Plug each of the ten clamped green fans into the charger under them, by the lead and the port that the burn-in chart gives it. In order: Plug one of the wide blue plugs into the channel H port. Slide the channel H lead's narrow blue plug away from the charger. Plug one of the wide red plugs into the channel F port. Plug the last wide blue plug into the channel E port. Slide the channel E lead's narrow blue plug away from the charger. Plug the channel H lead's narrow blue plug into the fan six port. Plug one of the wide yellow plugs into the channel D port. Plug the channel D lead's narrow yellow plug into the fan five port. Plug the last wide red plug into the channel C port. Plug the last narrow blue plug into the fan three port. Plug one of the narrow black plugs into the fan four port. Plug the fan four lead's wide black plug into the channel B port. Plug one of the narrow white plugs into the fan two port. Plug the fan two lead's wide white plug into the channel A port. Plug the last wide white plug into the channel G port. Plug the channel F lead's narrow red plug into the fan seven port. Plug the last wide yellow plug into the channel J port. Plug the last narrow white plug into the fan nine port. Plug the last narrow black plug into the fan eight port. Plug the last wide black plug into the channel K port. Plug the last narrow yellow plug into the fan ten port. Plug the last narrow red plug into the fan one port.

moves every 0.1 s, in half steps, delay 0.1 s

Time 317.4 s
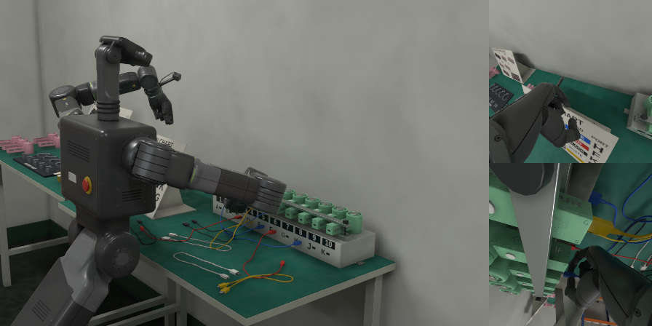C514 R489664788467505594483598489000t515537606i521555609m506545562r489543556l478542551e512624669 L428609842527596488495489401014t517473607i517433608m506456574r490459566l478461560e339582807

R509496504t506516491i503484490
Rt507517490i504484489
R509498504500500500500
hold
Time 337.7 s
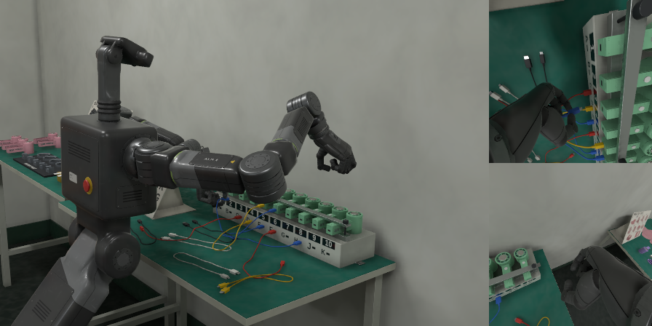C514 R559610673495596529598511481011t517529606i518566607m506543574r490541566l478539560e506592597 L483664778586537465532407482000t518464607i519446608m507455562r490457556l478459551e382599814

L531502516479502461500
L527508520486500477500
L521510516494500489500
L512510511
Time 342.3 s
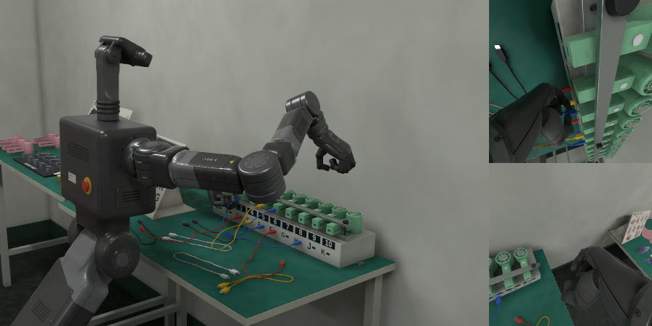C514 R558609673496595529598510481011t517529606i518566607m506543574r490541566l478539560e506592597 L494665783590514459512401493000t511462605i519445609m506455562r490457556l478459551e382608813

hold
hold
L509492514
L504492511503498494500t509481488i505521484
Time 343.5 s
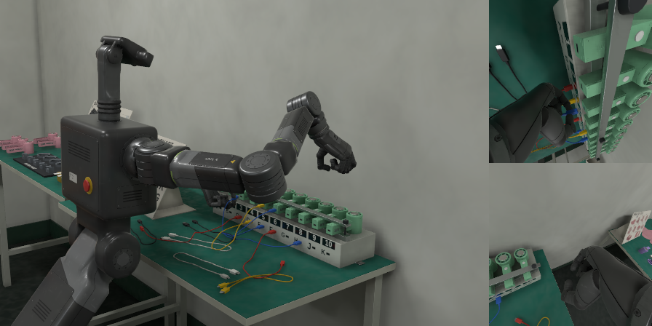C514 R559610673495596529598511481011t517529606i518566607m506543574r490541566l478539560e506592598 L491664781591509459505401488000t514463606i519446609m506455562r490457556l478459551e378608813

L498498502t505483490
hold
Li504517488
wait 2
L498498500496502501500e504490501
L498498502489506502500e504490501
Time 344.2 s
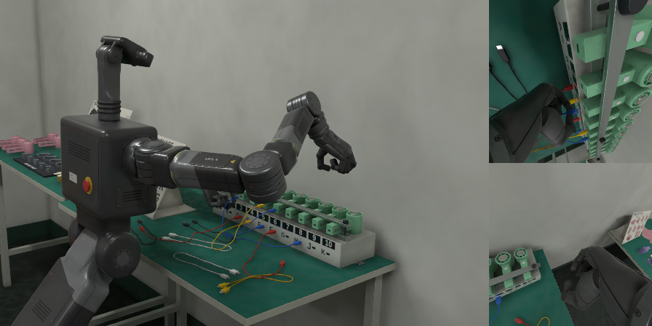C514 R559610673495596529598511481011t517529606i518566607m506543574r490541566l478539560e506592597 L491664781591509459505401488000t514463606i519446609m506455562r490457556l478459551e378608813

L499498504481510502500
L501498504475514503500
L502496502473516505500
L500494502473516505500
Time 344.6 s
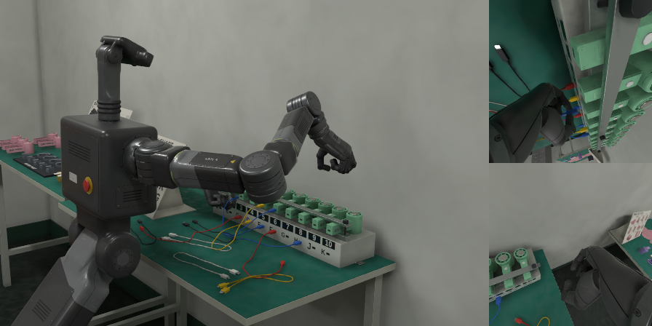C514 R559610673495596529598511481011t517529606i518566607m506543574r490541566l478539560e506592597 L491664782588506452507400500000t514463606i519446609m506455562r490457556l478459551e378609813

L500496500477512504500
L500496500481510502500
hold
hold
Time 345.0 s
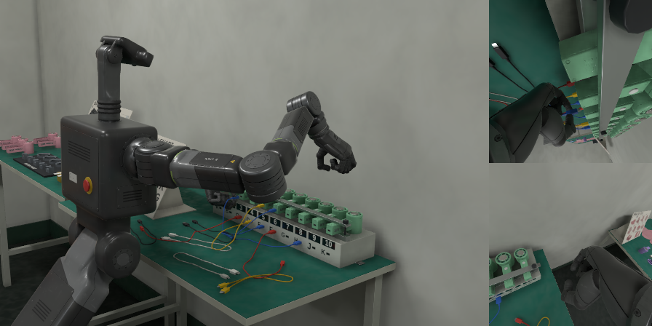C514 R559610673495596529598511481011t517529606i518566607m506543574r490541566l478539560e506592597 L492663782583501445510402514000t514463606i519446609m506455562r490457556l478459551e378615812

hold
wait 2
L499500504
L501502504498498500500
L501502504
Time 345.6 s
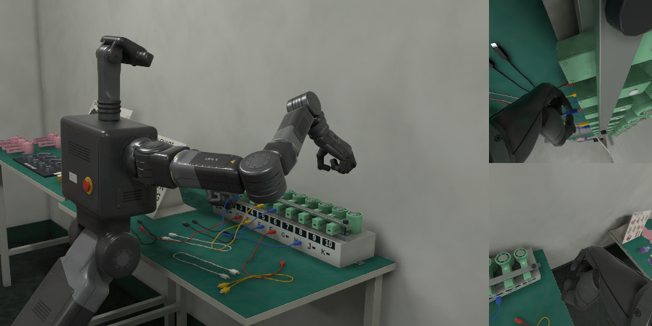C514 R559610673495596529598511481011t517529606i518566607m506543574r490541566l478539560e506592597 L492663782583500445510402514000t514463606i519446609m506455562r490457556l478459551e378616812

L501500504
L503498507
L505498507
L505498505
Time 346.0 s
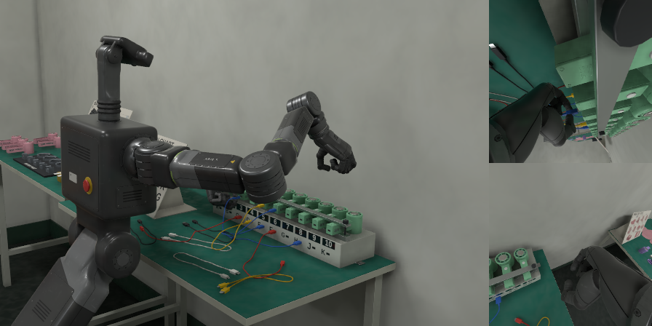C514 R559610673495596529598511481011t517529606i518566607m506543574r490541566l478539560e506592597 L493663783584500445510402515000t514463606i519446609m506455562r490457556l478459551e379617811

L503498505500500502500
L505498507497500504500
L507498507497500506500
L506498509497498506500
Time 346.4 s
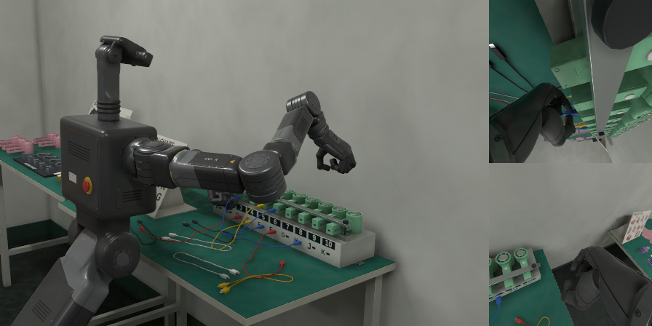C514 R559610673495596529598511481011t517529606i518566607m506543574r490541566l478539560e506592597 L493664783583501445512402516000t513463606i519446608m506455562r490457556l478459551e380616811

L508496510497498504500
hold
L506496509498500500500
hold
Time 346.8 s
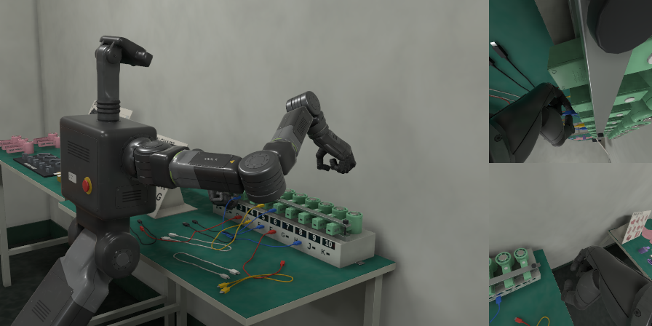C514 R559610673495595529598511481011t517529606i518566607m506543574r490541566l478539560e506592597 L493664783584502445514403518000t512463606i519446608m506455562r490457556l478459551e381616811

hold
hold
L501498506505500495500
L498498502508500491500
L494498499
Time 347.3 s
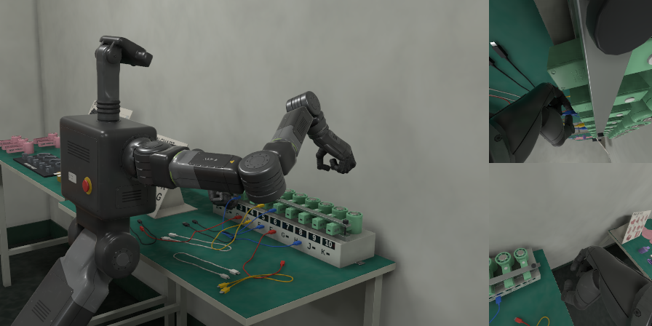C514 R559610673495595529598511481011t517529606i518566607m506543574r490541566l478539560e506592597 L493664783584501445513402517000t513463606i519446608m506455562r490457556l478459551e380616811

L493496496503500496500
L491496494500500498500
L489496494t507482489
hold
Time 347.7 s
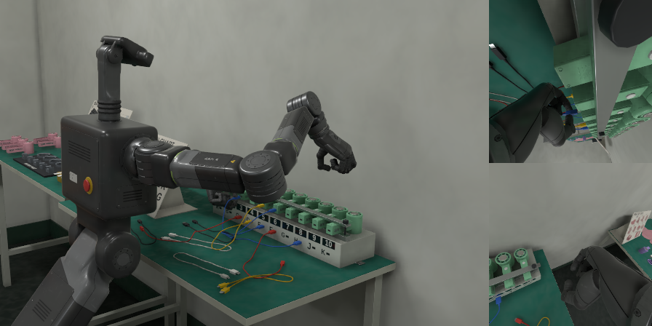C514 R559610674495596529598511481011t517529606i518566607m506543574r490541566l478539560e506592598 L493664782584500445510402515000t514463606i519447608m506455562r490457556l478459551e379616812

hold
hold
hold
hold
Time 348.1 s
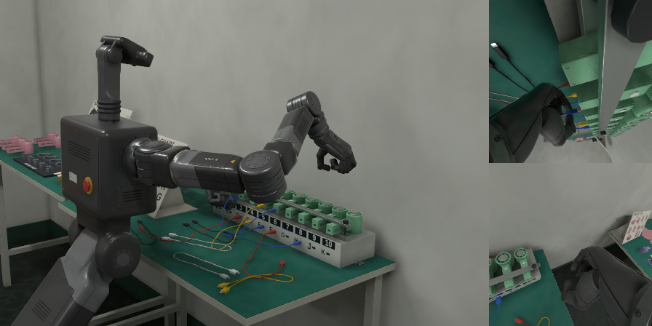C514 R559610673495596529598511481011t517529606i518566607m506543574r490541566l478539560e506592598 L492663782584500445510402515000t514463606i519447608m506455562r490457556l478459551e378616812

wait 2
L498498500498500500500
L500498500
L500498500496502499500
L500496502496502497500
L502496502
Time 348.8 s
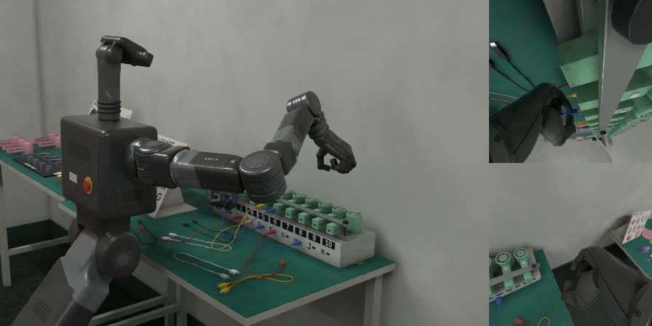C514 R559610673495596529598511481011t517529606i518566607m506543574r490541566l478539560e506592597 L492663782584499445510402516000t514463606i519447608m506455562r490457556l478459551e378617811

L502496502
L504498503
L503498505
L503498505498500502500
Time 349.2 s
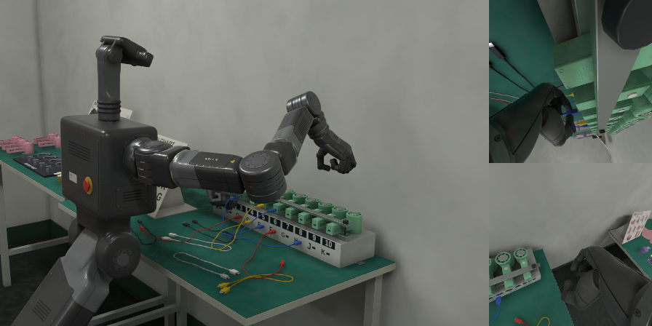C514 R559610673495596529598511481011t517529606i518566607m506543574r490541566l478539560e506592597 L493663782583498445509402517000t514463606i519446608m506455562r490457556l478459551e379618811

L503498507
L505498507497500504500
L507498507497500504500
L506498509497500506500
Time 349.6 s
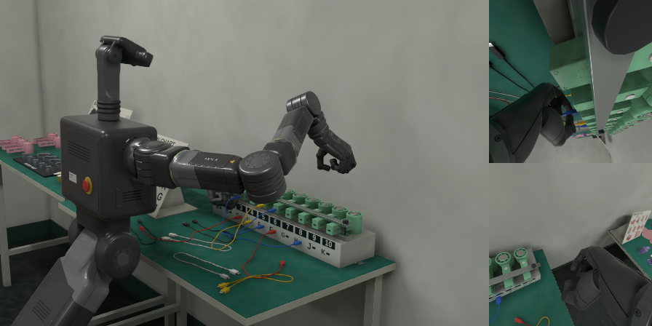C514 R559610673495596529598511481011t517529606i518566607m506543574r490541566l478539560e506592597 L493663782583498444511402518000t514463606i519446608m506455562r490457556l478459551e380618811

L506498509497498506500
L506498509
hold
hold
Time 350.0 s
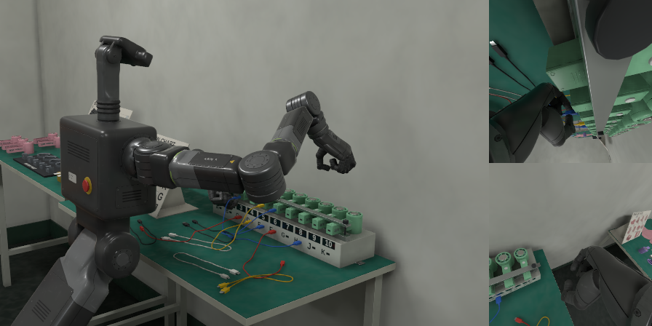C514 R559610673495595529598510481011t517529606i518566607m506543574r490541566l478539560e506592597 L493663783583500445514403520000t513463606i519446608m506455562r490457556l478459551e381617811

L501498504503500494500
L498498502506500491500
L494498499506500491500
L493498496
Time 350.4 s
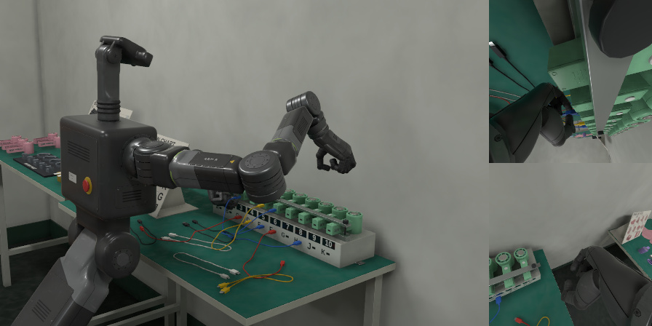C514 R559610673495596529598511481011t517529606i518566607m506543574r490541566l478539560e506592597 L493663783583499445511402519000t514463606i519446608m506455562r490457556l478459551e380618811

L491498494
L489498494
hold
hold
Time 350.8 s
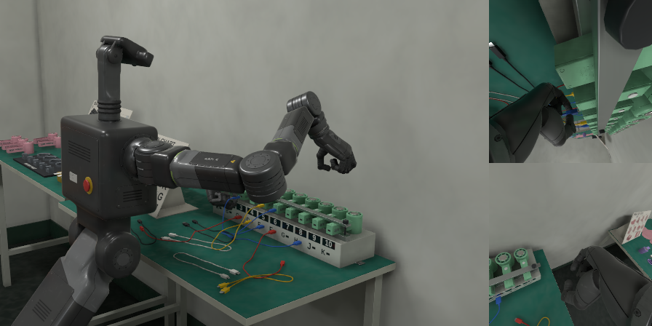C514 R559610673495596529598511481011t517529606i518566607m506543574r490541566l478539560e506592598 L492663782583498445509402517000t514463606i519447608m506455562r490457556l478459551e378618811

hold
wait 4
L500498498500502500500
L502500498502502500500
L504500499
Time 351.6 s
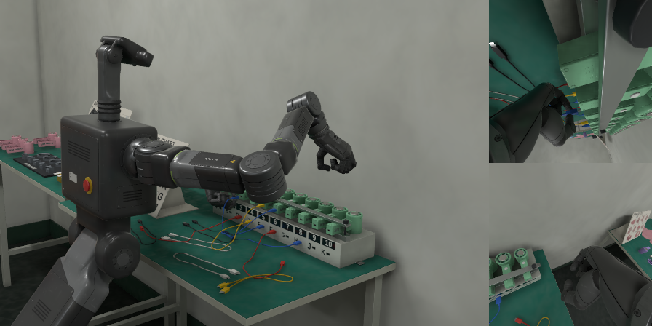C514 R559610673495596529598511481011t517529606i518566607m506543574r490541566l478539560e506592597 L492663782583498444509402517000t515463606i519447608m506455562r490457556l478459551e378618811

L504500503
L504498503
L503498505
L503498505500500502500
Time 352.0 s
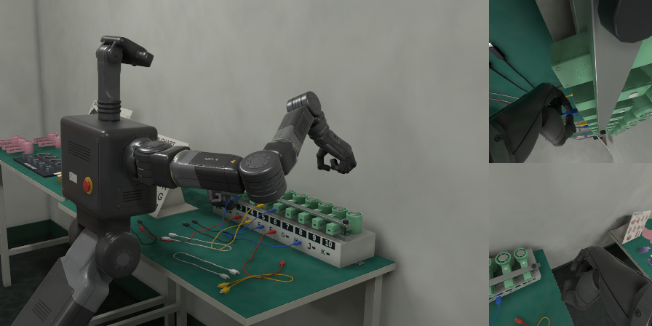C514 R559610673495596529598511481011t517529606i518566607m506543574r490541566l478539560e506592597 L493664782583499444510402516000t515463606i519447608m506455562r490457556l478459551e379618811

L503498505498500502500
L505496505497500504500
L507496507497500504500
L508496510497500506500
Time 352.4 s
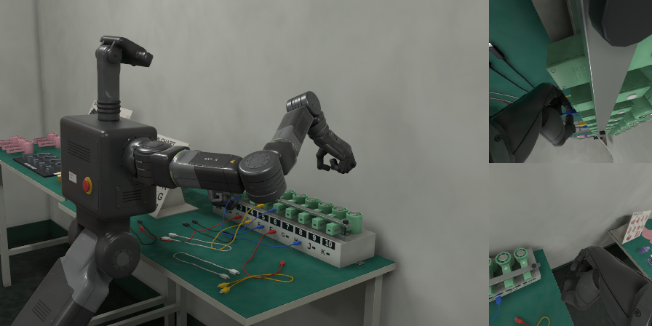C514 R559610673495596529598511481011t517529606i518566607m506543574r490541566l478539560e506592597 L493664782583499444511402518000t514463606i519446608m506455562r490457556l478459551e381618811

hold
L508496510498498502500
hold
hold
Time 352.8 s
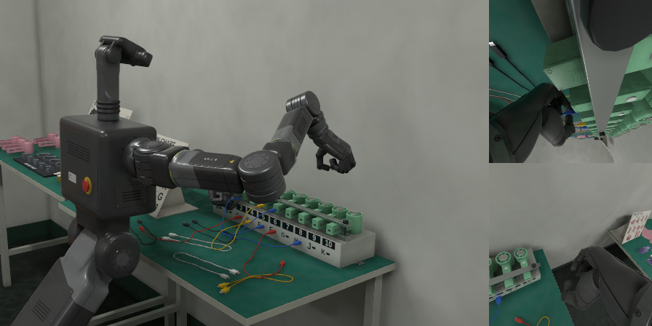C514 R558609673496596529598510481011t517529606i518566607m506543574r490541566l478539560e506592597 L493664782582501443514403519000t513463606i519446608m506455562r490457556l478459551e382618811

hold
Lt508482489i504516489
hold
L503498505503500494500
L500498502506500491500e491494502
L496498499505500493500
L494496499503500496500
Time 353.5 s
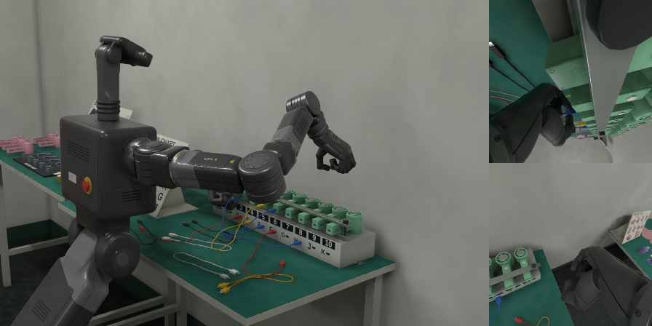C514 R559610673495596529598511481011t517529606i518566607m506543574r490541566l478539560e506592597 L493664782583500444512402518000t514463606i519446608m506455562r490457556l478459551e381618811

L493496496
L491498494
L491498494
hold
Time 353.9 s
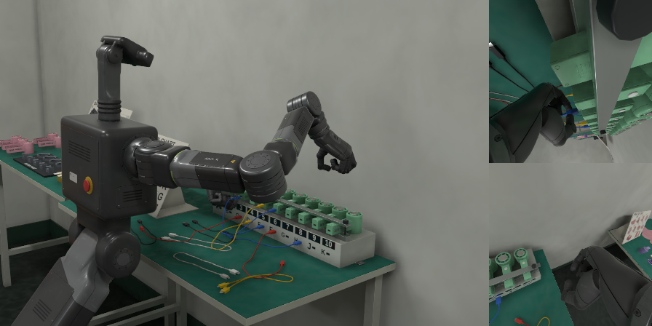C514 R559610673495596529598511481011t517529606i518566607m506543574r490541566l478539560e506591597 L493663781583499444510402517000t515463606i519446608m506455562r490457556l478459551e380617811

hold
hold
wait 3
L481498515
L464498528502498500500
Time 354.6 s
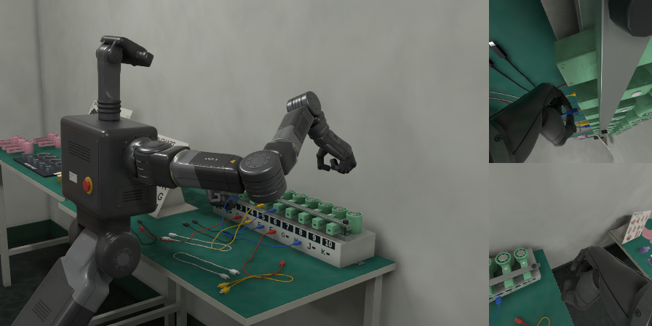C514 R559610673495596529598511481011t517529606i518566607m506543574r490541566l478539560e506591597 L492663781583499444510402517000t515463606i519446608m506455562r490457556l478459551e379616811

L442502535511492508500
L436506526521484518500
L444508505527478528500
L463510482530474532500e512412511
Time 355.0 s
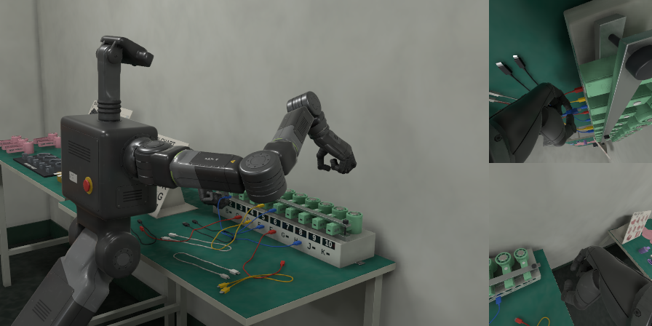C514 R559610674495596529598511481011t517529606i518566607m506543574r490541566l478539560e506591597 L482665787586510450517402509000t515463606i519446608m506455562r490457556l478459551e370608814

L475512471532472537500
L478512469533470541500
L476512469530468543500
L476512469530466543500
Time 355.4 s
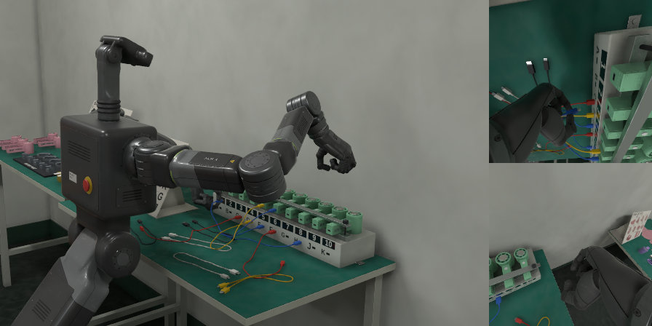C514 R559610673495596529598511481011t517529606i518566607m506543574r490541566l478539560e506591597 L477668783587536468537407496000t516463606i519446608m506455562r490457556l478459551e376596814

L475514471530466545500
L475514471528466546500
L476512469525466548500
L474514466523466549500e613482455
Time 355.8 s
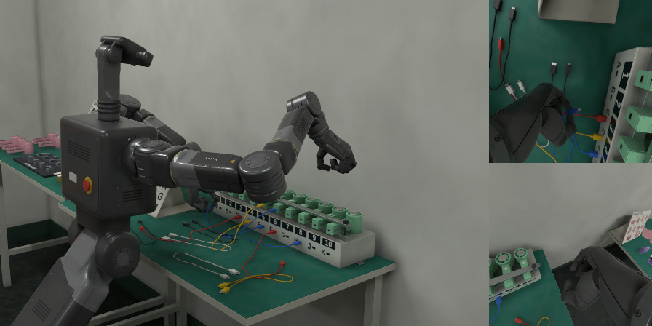C514 R559610673495596529598511481011t517529606i518566607m506543574r490541566l478539560e506591597 L472672778577564496563423489000t516463606i519446608m506455562r490457556l478459551e392590811

Re498496500 L474514466521466551500e612488447
L474516466518466552500
L474516466516464552500
L474516466514466552500
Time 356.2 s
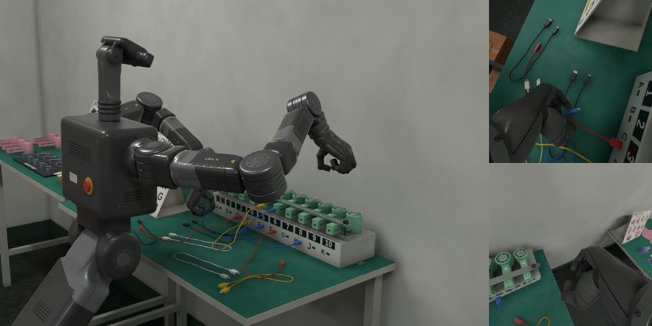C514 R559610673495596529598511481011t517529606i518566607m506543574r490541566l478539560e506591597 L466676773550584522586450497000t516463606i519446608m506455562r490457556l478459551e413588802

L476516469512466551500
L476518469510468553500
L477530473507470546500
L480546478505476538500
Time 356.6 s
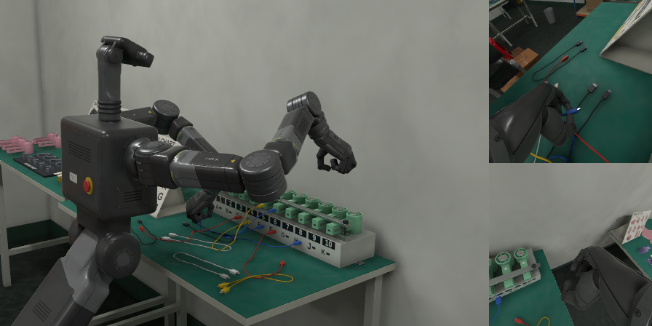C514 R559610673495596529598511481011t517529606i518566607m506543574r490541566l478539560e506591597 L460680768512592537597482515000t516463606i519446608m506455562r490457556l478459551e428594791

L486548487503484525500
L491538494
L496524499
L496516499t504482490i504517488
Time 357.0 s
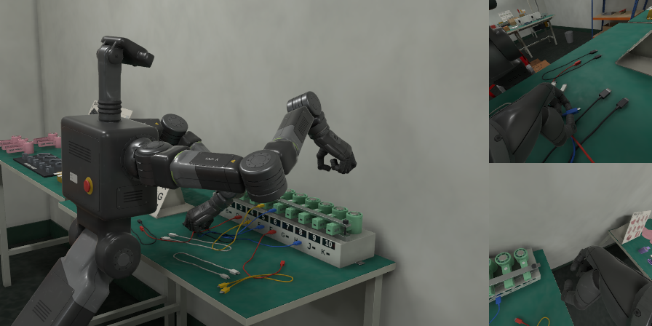C514 R559610673495596529598511481011t517529606i518566607m506543574r490541566l478539560e506591597 L457688765489591539596500527000t516463606i519446608m506455562r490457556l478459551e434604784

L498510500500500500500
hold
hold
hold
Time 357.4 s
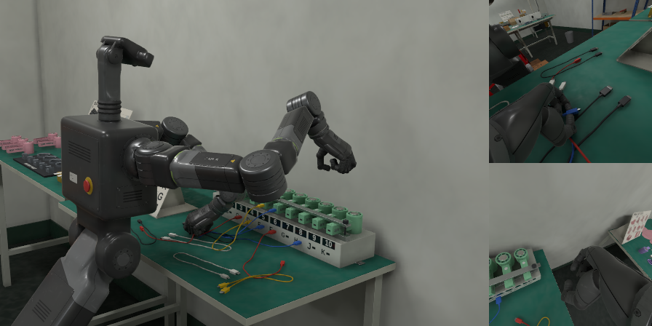C514 R559610673495596529598511481011t517529606i518566607m506543574r490541566l478539560e506591597 L457690765489591539596500527000t515463606i519446608m506455562r490457556l478459551e434606783

Lt504483490i504516489
Lt503490495i502508494m500500503r500501502l500501501
Lt503501500i500496498m500501505r500501504l501502505
Lt502508501i498489499m500500508r500502509l501502508
Lt502510502i498488499m500499507
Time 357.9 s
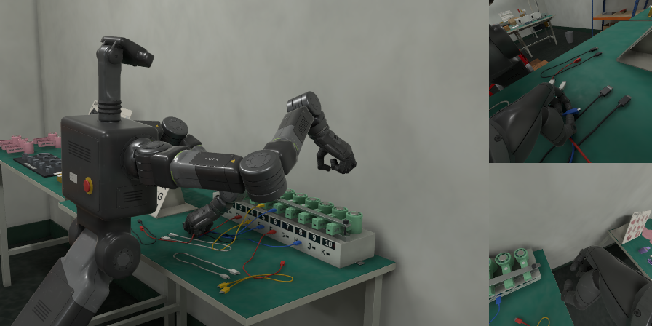C514 R559610673495596529598511481011t517529606i518566607m506543574r490541566l478539560e506591597 L457690765489591539596500527000t516463606i520445608m506456565r490458558l478460552e434606783

Lt501509502i498490500m500500506r500501505
Lt500504500i499497501m500500502l500500502
Lm500501503r500501501
Li500502500
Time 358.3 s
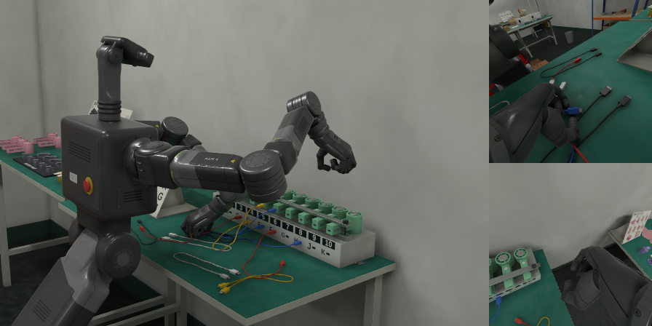C514 R559610673495596529598511481011t517529606i518566607m506543574r490541566l478539560e506591597 L457690765489591539596500527013t518472607i517433607m507456573r490459565l479461559e434606783

Lt499500500r500500501
Lt499499500
hold
hold
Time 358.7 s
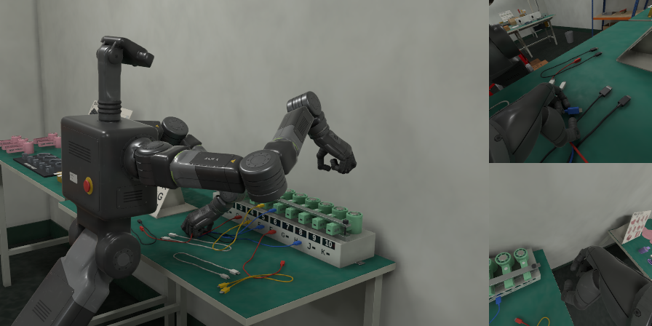C514 R559610673495596529598511481011t517529606i518566607m506543574r490541566l478539560e506591597 L457690765489591539596500527012t517472607i517434608m507457574r490460566l479461560e434606783

L498492500
L499482496
L500466490496500497500
L502456482493500496500
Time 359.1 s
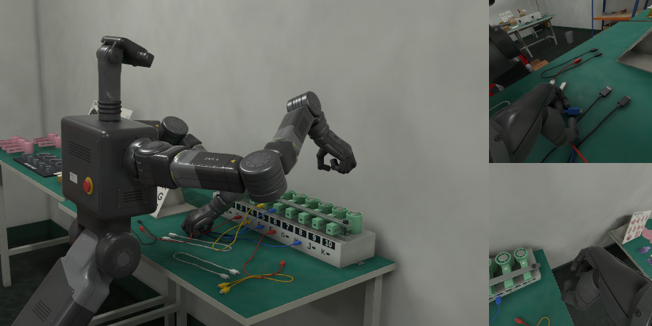C514 R559610673495596529598511481011t517529606i518566607m506543574r490541566l478539560e506591597 L457689764489591539596500527011t517472607i517434608m507457574r490460566l479461560e434605783

L502456480491500496500
L503462482490500498500
L500476490
hold
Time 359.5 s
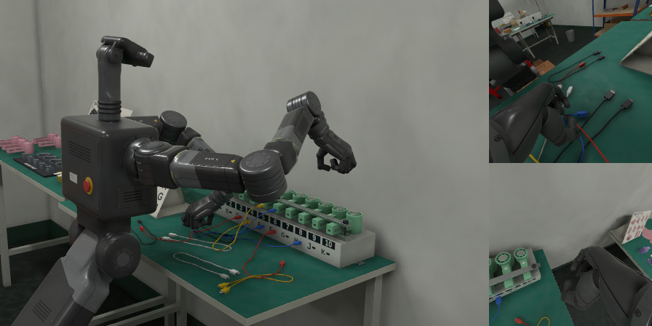C514 R559610673495596529598511481011t517529606i518566607m506543574r490541566l478539560e506591597 L458682761491594534596500527011t517472607i517435608m507457574r490460566l479461560e433600785

L498498500
hold
hold
hold
L498480502500502500500
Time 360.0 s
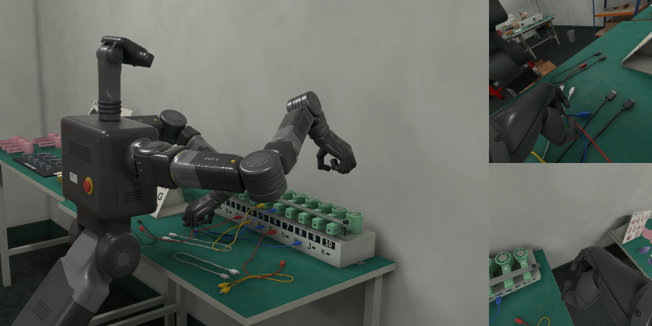C514 R559610673495596529598511481011t517529606i518566607m506543574r490541566l478539560e506591597 L458680760491594533596500527011t517472607i517435608m507457574r490460566l479461560e433600785

L496462501500506500500
L493458505504522499500
L488474508508538500500
L487500512510546500500
